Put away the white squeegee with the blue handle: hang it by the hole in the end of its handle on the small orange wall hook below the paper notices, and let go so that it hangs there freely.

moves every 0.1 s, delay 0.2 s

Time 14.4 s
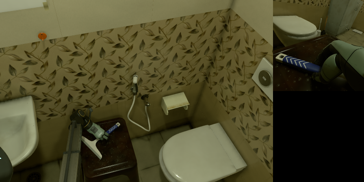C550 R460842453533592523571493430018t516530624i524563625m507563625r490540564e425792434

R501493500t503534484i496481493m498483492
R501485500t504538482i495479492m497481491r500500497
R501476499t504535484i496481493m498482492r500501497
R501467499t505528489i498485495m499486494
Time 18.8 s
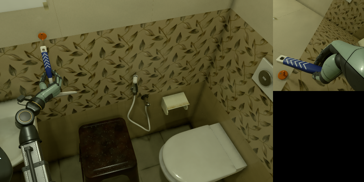C550 R409692444471489595596504529017t515531624i523563625m505563625r490543556e406708366

R498498509500500500500
hold
hold
R501499500
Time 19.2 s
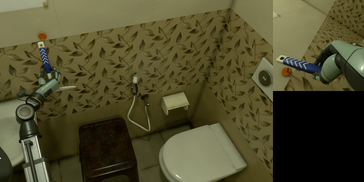C550 R407691448471489595595503530017t515531624i523563625m505563625r490543556e405708370

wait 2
R500500505
R500502510
R499503516500499499500
R498504519
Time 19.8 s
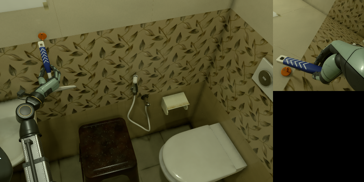C550 R407692451470489595595503530017t515531624i523563625m505563625r490543556e404708372

R499503518501499500500
R499503515i497479491
R500502510
R500501506
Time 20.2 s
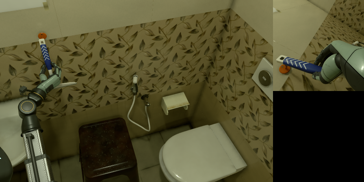C550 R406693456469489594595502531017t515531624i523563625m505563625r490543556e404709378

R501500503
hold
hold
hold
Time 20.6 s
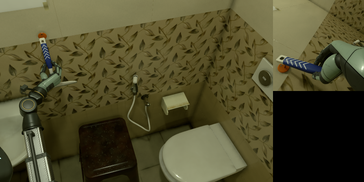C550 R406694458469489594595502531017t515531624i523562625m505563625r490543556e404710380

R501499500500500499500
R500499501
R499501503
R498502505
R498502506
R499502506
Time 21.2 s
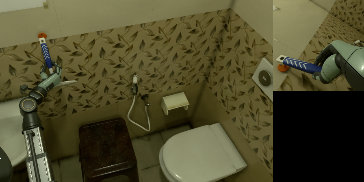C550 R405695459469489595595501531017t515531624i523562625m505563625r490543556e403711381

R499502506
R499502506
R499501505
R499501505
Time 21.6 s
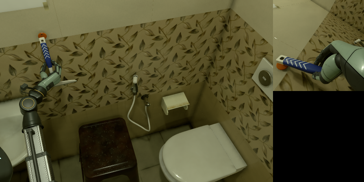C550 R404696462469489595595501531017t515531624i523562625m505563625r490543556e402711383

hold
R500499502
hold
R501499500
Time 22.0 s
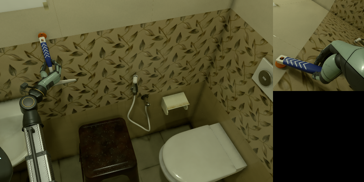C550 R404696464469489594595501531017t515531624i523562625m505563625r490543556e402712385

hold
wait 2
R500501505503500503500
R498504510508500505500
R496506515511500506500
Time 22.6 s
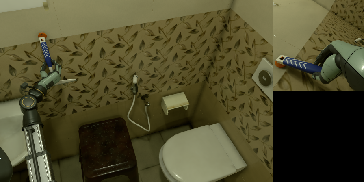C550 R404697464469489594595501531017t515531624i523562625m505563625r490543556e401712385

R495506516513500506500
R495505515513500505500
R496505514512500505500
R497504511510500504500
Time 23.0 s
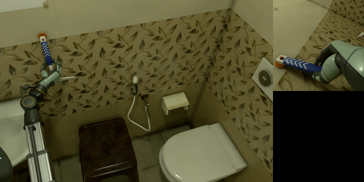C550 R402698469470474592595503531017t515531624i523562625m505563625r490543556e399720393

R498503508507500503500t505532486i497482493m500485493
R499501504504500502500t505528489i498484494m501487494
R501500501
Ri498485495
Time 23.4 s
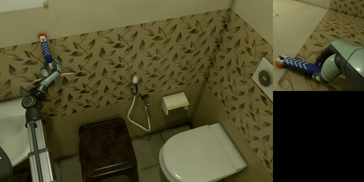C550 R401700473472462588595503532017t515530624i523563625m505563625r490543556e397725398

hold
hold
hold
hold
